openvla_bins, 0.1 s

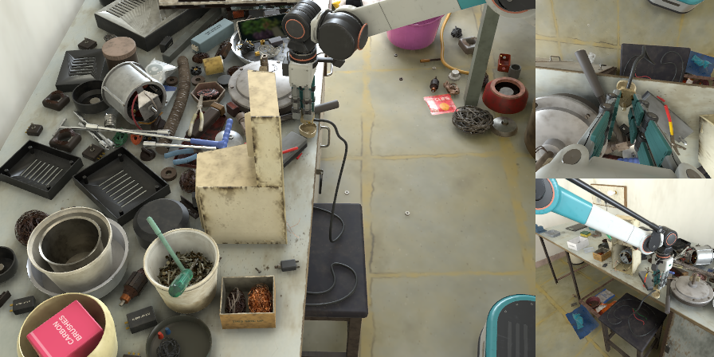R 89 -176 1572, 5 68 73, -23 72 -66, 22. Camera 1114, -5 -68 -73

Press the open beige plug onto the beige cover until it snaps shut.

128 128 128 128 128 128 0
